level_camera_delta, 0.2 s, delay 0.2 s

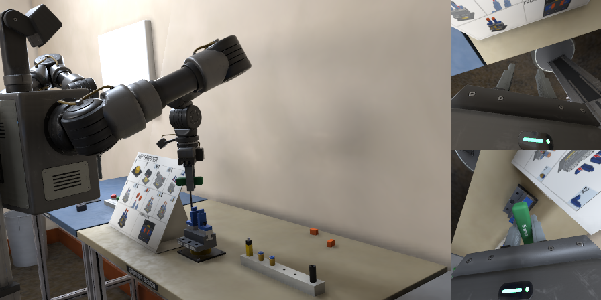R -125 294 1389, 0 100 1, 8 -1 100, 21. L -446 273 1532, 0 100 0, 9 0 -100, 44. Base. Camera 500, -1 14 99, 100 7 0

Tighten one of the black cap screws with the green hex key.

R498501497500612500479 L500500500 B500500500
